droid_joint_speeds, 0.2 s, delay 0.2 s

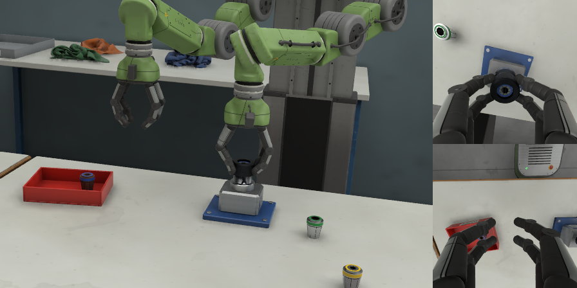R joints 25 -15 61 68 117 151 3, 442 -363 158, 0 0 -100, 0 100 0, 31, tips 18 -23 147, 18 24 147, -18 23 147, -18 -23 147. L joints -33 24 37 34 141 117 -85, 533 -100 109, -1 0 -100, 19 -98 -1, 32, tips 19 24 146, 18 -24 146, -18 -23 146, -18 23 146. Torso joints 847. Base. Camera 1787 73 544, -94 -18 -30, -20 98 5

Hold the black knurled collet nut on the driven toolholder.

[0.00, 0.00, 0.00, 0.00, 0.00, 0.00, 0.00, 0.76, 0.000, 0.000, 0.000, 0.000, 0.000, 0.000, 0.000, 0.000, 0.000, 0.000, 0.000, 0.000, -0.01, -0.02, 0.21, -0.29, 0.04, -0.13, -2.19, 0.86, -0.003, 0.018, 0.010, 0.000, -0.024, 0.014, 0.000, -0.025, 0.015, 0.000, 0.026, 0.011, 0.000, 0.000, 0.000, 0.00]
